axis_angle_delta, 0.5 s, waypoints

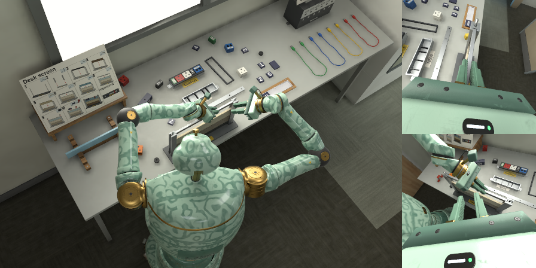R 436 -235 1139, 33 69 -64, 90 -44 -1, 23. L 526 -177 980, 33 -69 -64, -90 -43 0, 9. Base. Camera -433 164 2642, 45 -13 -88, -15 -99 8

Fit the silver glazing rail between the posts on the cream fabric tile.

right position: 0.0 0.0 0.0
left position: 0.0 0.1 -4.4; rotation: 0.95 0.31 -0.06 0.1; gripper: 0.0
base: 0.0 0.0 0.0
